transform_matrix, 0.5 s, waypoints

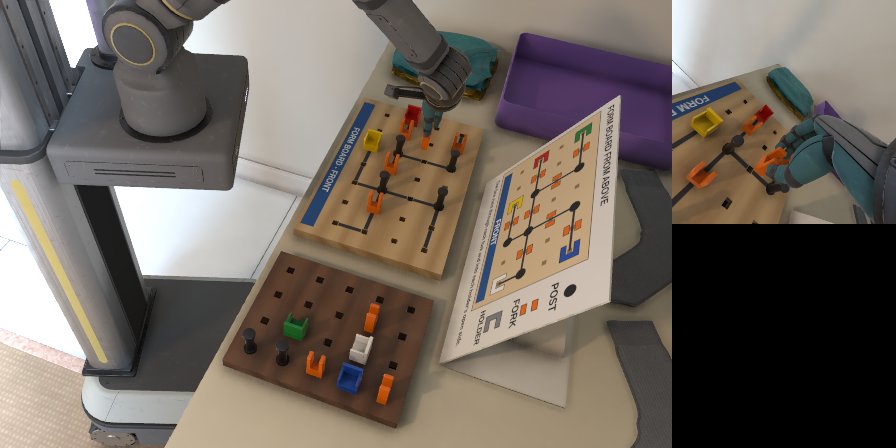R 518 87 877, -1 0 -100, 33 94 0, 19, tips 13 24 104, 18 56 105, 3 55 105. Base. Camera 304 -762 1573, 4 65 -76, 100 0 6
matrix: -0.943 0.332 -0.006 0.518 0.332 0.943 -0.001 0.087 0.006 -0.003 -1.000 0.877; gripper: 0.019; thumb: 0.013 0.024 0.104; index: 0.018 0.056 0.105; middle: 0.003 0.055 0.105
base: 0.000 0.000 0.000

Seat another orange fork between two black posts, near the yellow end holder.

matrix: -0.941 0.337 -0.002 0.526 0.337 0.941 -0.001 0.097 0.001 -0.002 -1.000 0.843; gripper: 0.005; thumb: 0.014 0.032 0.102; index: 0.017 0.050 0.104; middle: 0.003 0.052 0.104
